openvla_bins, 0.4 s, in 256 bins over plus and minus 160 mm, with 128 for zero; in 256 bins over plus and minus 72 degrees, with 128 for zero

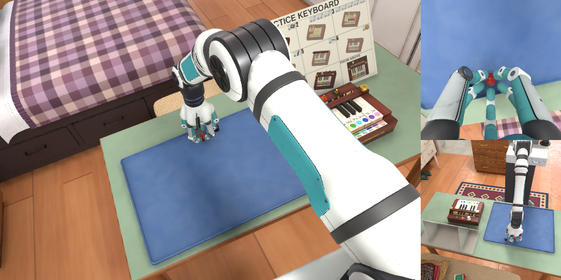R -26 -22 1051, 13 63 77, -67 -52 54, 27, tips 0 -22 147, 21 -7 147, 12 17 146, -13 17 147, -21 -7 147. Base. Camera 826, -13 -63 -77

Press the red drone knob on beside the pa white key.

129 133 135 128 128 128 43 128 128 128 128 128 128 128 128 128 128 128 128 128 128 128 128 128 128
